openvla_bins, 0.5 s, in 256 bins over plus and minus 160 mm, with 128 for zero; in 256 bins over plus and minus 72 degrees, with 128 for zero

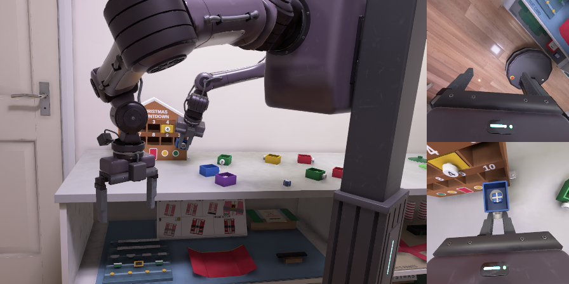R -120 15 1330, -31 77 56, 95 20 25, 20. L -189 149 729, -6 98 20, 68 -10 72, 110. Base. Camera 372, 6 -98 -20

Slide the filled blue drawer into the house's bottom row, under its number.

126 127 134 132 131 113 28 127 128 128 128 128 128 255 128 128 128
